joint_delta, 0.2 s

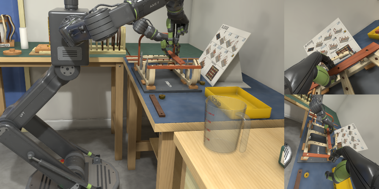R joints 123 71 -98 96 123 -81 -32, 435 -313 1082, 0 0 -100, 49 87 0, 36, tips 15 21 124, 24 73 125, 6 73 125, -10 40 66, -21 39 60. L joints 96 22 -95 113 34 -87 97, 528 2 965, 38 -4 -92, -92 -1 -38, 21, tips 15 -28 124, 23 -64 126, 6 -64 125, -10 -43 56, -22 -42 51. Torso joints 343. Base. Camera 120 -1477 1264, 16 93 -33, 99 -16 4

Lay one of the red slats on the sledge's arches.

R500500500500500500500501t500500500i500501500m500500500l500500500 L492500496501489502505485t502480494i499510497m500509496r500500500l500500500 B500500500
